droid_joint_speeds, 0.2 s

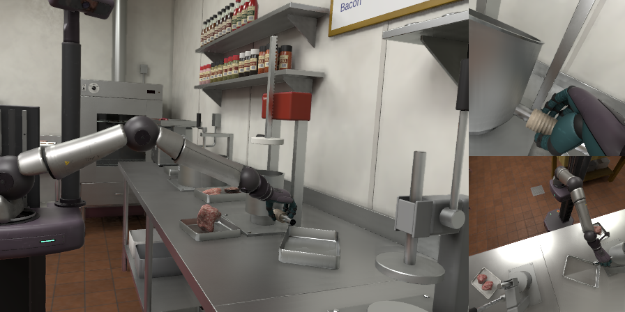R joints -78 69 9 44 -126 -20 126, 89 820 953, -29 34 -89, 1 94 35, 31, tips 15 22 125, 21 68 125, 4 68 125, -13 66 122, -28 65 109. Torso joints 687. Camera 1199 78 1293, -89 44 -11, 44 90 5

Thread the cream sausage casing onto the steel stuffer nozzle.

[0.00, 0.00, 0.00, 0.00, 0.00, 0.00, 0.00, 0.82, 0.004, -0.059, 0.010, 0.000, 0.029, 0.005, -0.001, 0.008, 0.000, -0.002, 0.007, 0.000, 0.000, 0.000, 0.000, 0.000]
